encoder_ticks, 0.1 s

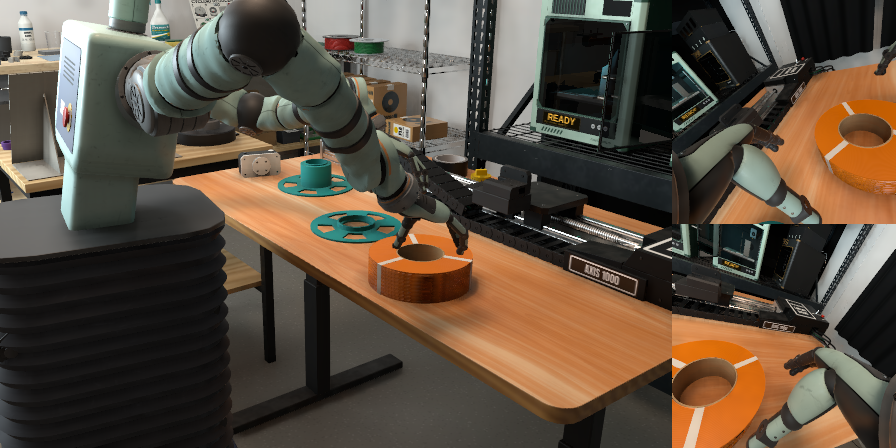R joints 15 115 -38 128 33 -30 133, 433 -409 853, 19 33 -92, 87 -50 0, 81, tips 13 -10 103, 18 89 104, 3 90 105. L joints 74 10 -50 81 65 -82 76, 522 -167 868, -17 -28 -94, -89 45 3, 81, tips 13 10 103, 18 -89 104, 3 -90 105. Torso joints 184. Base. Camera -171 -1286 1273, 42 84 -34, 89 -45 0
2219,3361,1612,3506,2422,1709,3564,81,13,-10,103,18,89,104,3,90,105,2888,2157,1483,2968,2789,1110,2913,81,13,10,103,18,-89,104,3,-90,105,184,0,0,2048

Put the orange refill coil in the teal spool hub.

2219,3361,1612,3506,2421,1709,3564,81,13,-10,103,18,89,104,3,90,105,2917,2079,1483,2828,2759,1219,2825,81,13,10,103,18,-89,104,3,-89,105,185,0,0,2048
